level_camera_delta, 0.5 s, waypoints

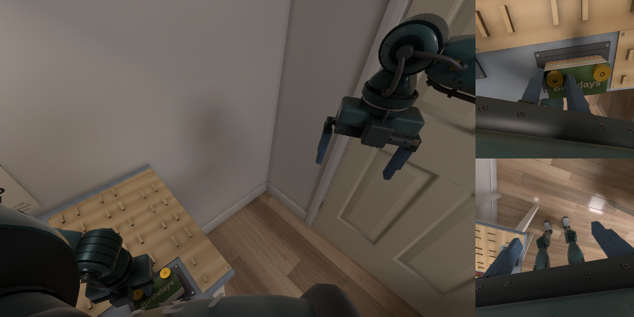R 219 293 299, 0 100 0, 94 0 -35, 110. L -228 567 159, 0 100 0, 94 0 33, 34. Base. Head 20 43. Camera 629, 0 68 73, 100 0 0

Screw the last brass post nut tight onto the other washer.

R500500500 L500500500500411500500 B500500500 E499500
